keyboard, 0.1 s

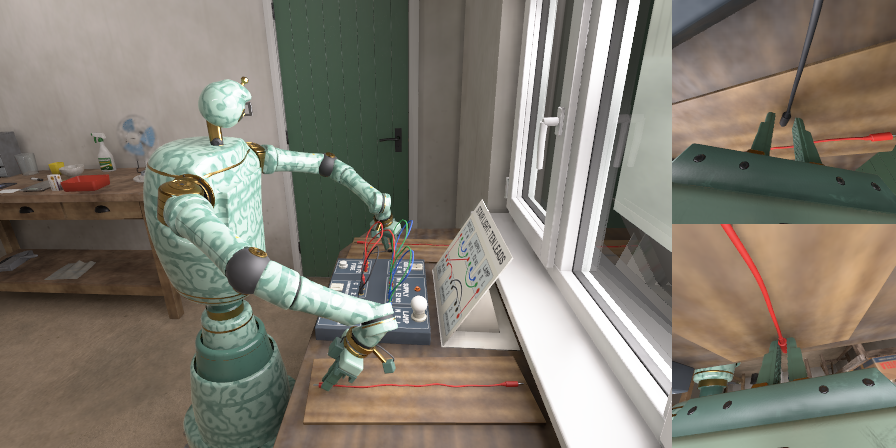R -66 692 745, -57 82 4, -7 0 -100, 10. L 165 681 1427, 20 95 23, -74 -1 67, 25. Base. Camera 717, -2 37 93, 100 7 0

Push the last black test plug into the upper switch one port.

R> x10 L> f5
